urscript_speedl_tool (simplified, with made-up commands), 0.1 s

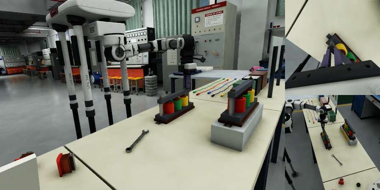R 231 186 876, 0 100 0, 25 0 -97, 11. Base. Camera 312, -2 25 97, 100 7 0

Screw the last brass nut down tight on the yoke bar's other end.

speedl(in_tool([-0.003, -0.007, 0.000, 0.00, 0.00, 2.12]), a=5)
rq_move(254)
set_base([0.000, 0.000, 0.00])
